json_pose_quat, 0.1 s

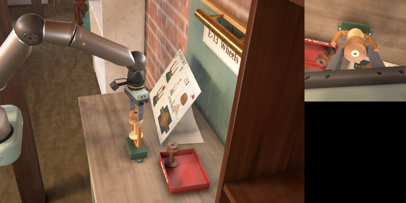R 598 -112 191, 1 0 -100, -26 96 0, 53. Camera 349 -1200 957, 23 81 -54, 97 -26 3
{"arm": {"position": [0.598, -0.112, 0.191], "rotation": [0.003, -0.133, 0.991, -0.001], "gripper": 0.053}}

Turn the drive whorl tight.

{"arm": {"position": [0.598, -0.112, 0.190], "rotation": [0.002, 0.098, 0.995, -0.001], "gripper": 0.041}}
